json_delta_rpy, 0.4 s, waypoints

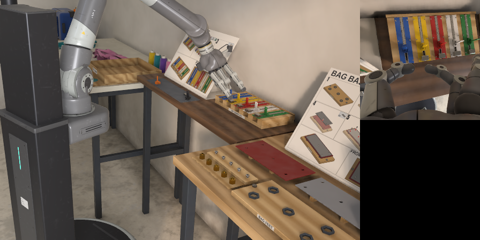R 591 -288 935, 34 -33 -88, -53 -84 11, 22, tips 0 -25 157, 30 123 158, 0 21 159, -30 123 158. Camera -727 -1151 1406, 72 59 -37, 65 -76 5

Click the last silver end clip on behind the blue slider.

{"arm": {"position": {"x": 3.8, "y": 68.0, "z": -0.9}, "rotation": {"roll": -0.2, "pitch": 0.3, "yaw": -22.6}, "thumb": {"thumb_x": 0.0, "thumb_y": 1.0, "thumb_z": 0.1}, "index": {"index_x": 0.0, "index_y": 1.7, "index_z": -0.7}, "middle": {"middle_x": 0.0, "middle_y": 0.9, "middle_z": 1.5}, "ring": {"ring_x": 0.0, "ring_y": 1.6, "ring_z": -0.6}}}
